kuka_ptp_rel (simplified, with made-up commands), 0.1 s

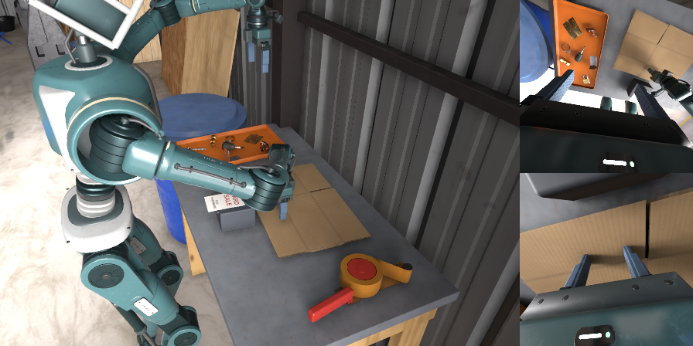R joints 65 19 -92 76 68 -74 66, 479 -68 805, 1 0 -100, 9 100 0, 60. L joints 117 37 -105 73 110 -98 34, 539 247 1180, 0 0 -100, 0 -100 0, 110. Torso joints 454. Base. Camera 56 -945 1609, 31 77 -56, 92 -38 -1

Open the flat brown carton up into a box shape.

R: PTP_REL {A1 0.04, A2 0.10, A3 -0.03, A4 -0.05, A5 0.29, A6 -0.13, A7 -1.28}
R: GRIP(60.1)
